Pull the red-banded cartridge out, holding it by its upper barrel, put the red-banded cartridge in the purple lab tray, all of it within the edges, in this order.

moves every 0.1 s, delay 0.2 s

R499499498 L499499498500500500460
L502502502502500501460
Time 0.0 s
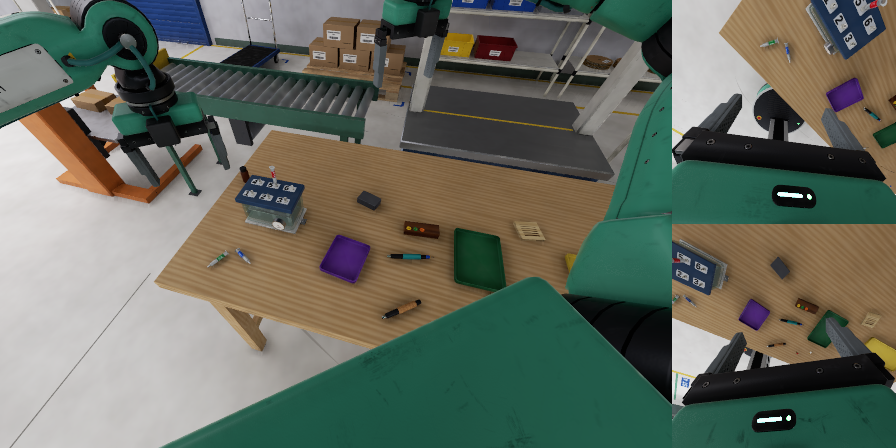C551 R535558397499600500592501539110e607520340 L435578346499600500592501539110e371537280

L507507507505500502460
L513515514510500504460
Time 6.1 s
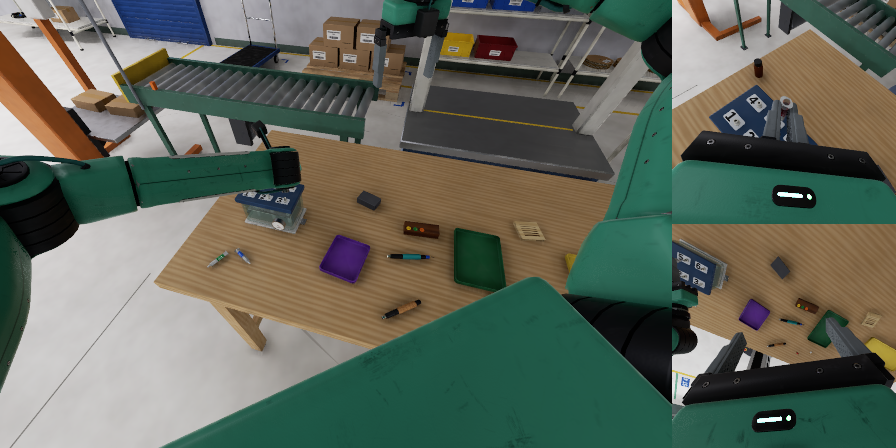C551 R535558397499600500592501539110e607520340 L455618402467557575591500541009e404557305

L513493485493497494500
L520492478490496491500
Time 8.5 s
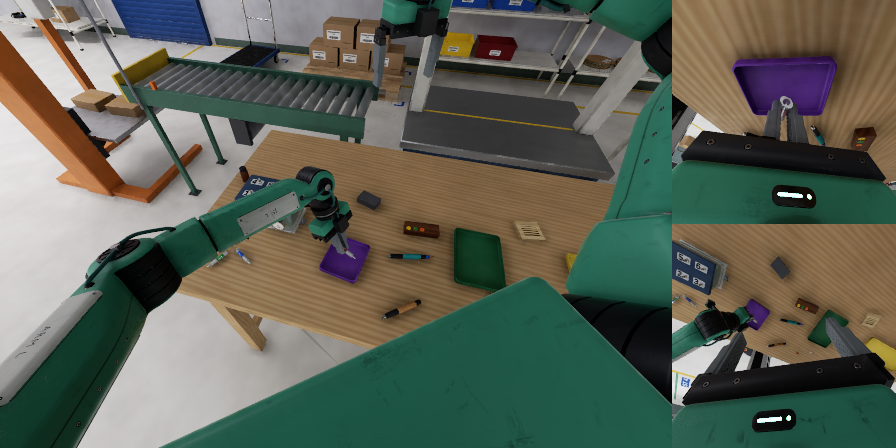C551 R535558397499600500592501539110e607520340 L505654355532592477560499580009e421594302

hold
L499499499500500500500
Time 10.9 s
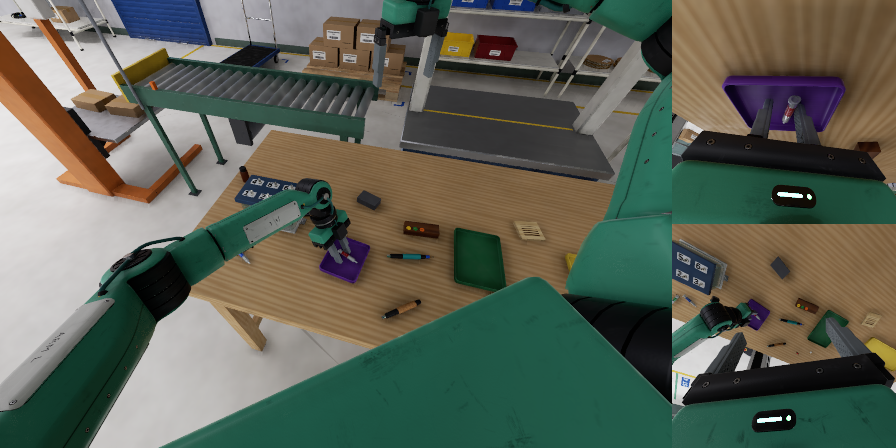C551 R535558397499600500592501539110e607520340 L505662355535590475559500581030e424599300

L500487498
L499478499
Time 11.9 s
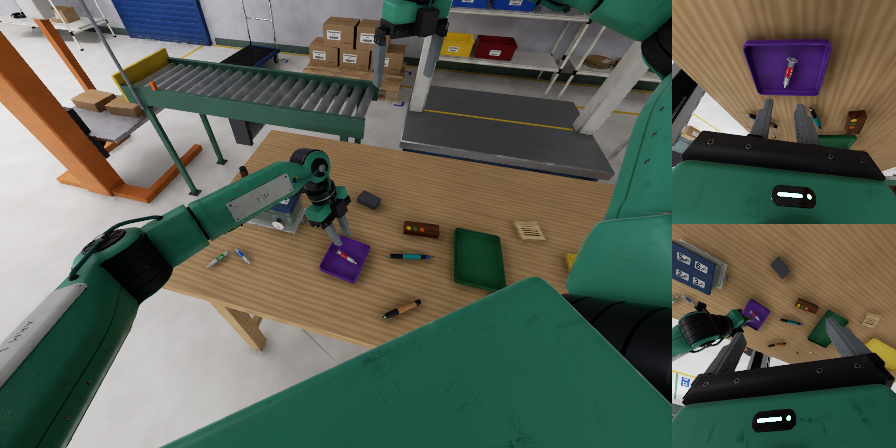C551 R535558397499600500592501539110e607520340 L505640355534591475559500581030e419589303

hold
hold
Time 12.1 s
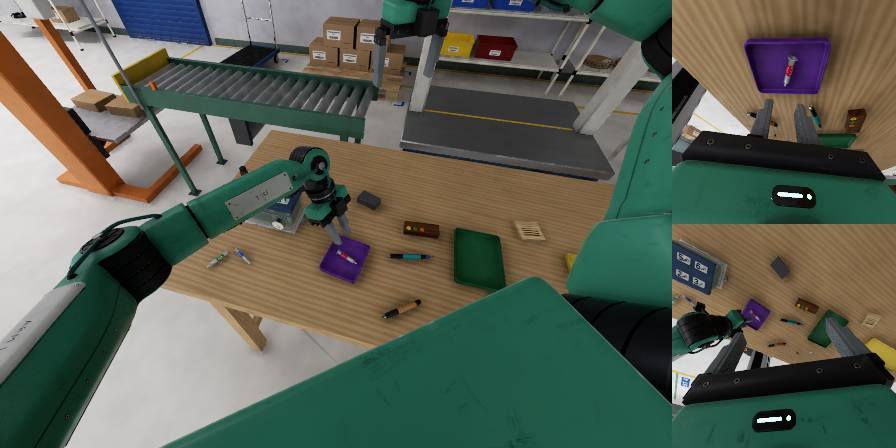C551 R535558397499600500592501539110e607520340 L505640355534591475559500581030e419589303

hold
hold
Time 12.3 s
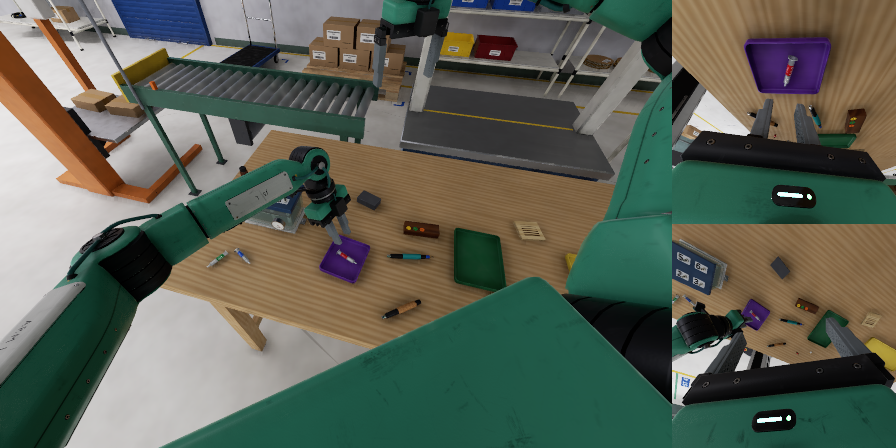C551 R535558397499600500592501539110e607520340 L505639355534591475559500581030e419589303

L499499499
hold
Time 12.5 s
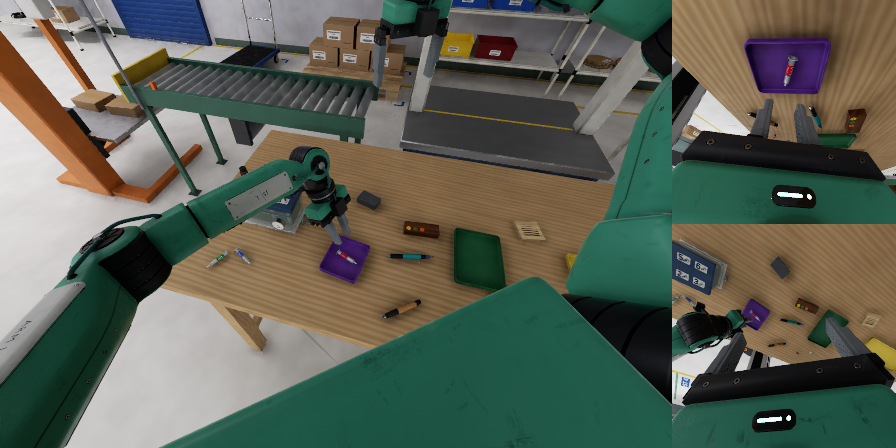C551 R535558397499600500592501539110e607520340 L505640355534591475559500581030e419589303

hold
hold
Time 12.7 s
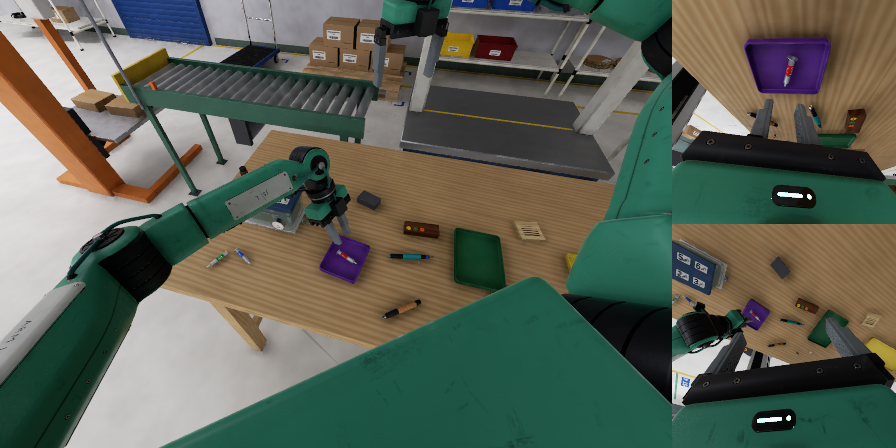C551 R535558397499600500592501539110e607520340 L504640355534591475559500581030e419589303

done
